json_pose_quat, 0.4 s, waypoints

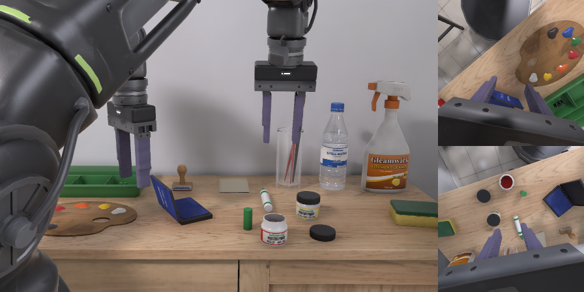R 651 -7 178, 11 11 -99, -66 75 1, 45. L 430 181 103, 0 0 -100, 10 99 0, 64. Camera 27 -465 350, 68 69 -24, 71 -70 0
{"right": {"position": [0.651, -0.007, 0.178], "rotation": [0.073, -0.352, 0.933, 0.031], "gripper": 0.045}, "left": {"position": [0.430, 0.181, 0.103], "rotation": [0.001, 0.051, 0.999, 0.000], "gripper": 0.064}}

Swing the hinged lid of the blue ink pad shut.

{"right": {"position": [0.659, 0.008, 0.178], "rotation": [0.081, -0.380, 0.921, 0.033]}, "left": {"gripper": 0.006}}
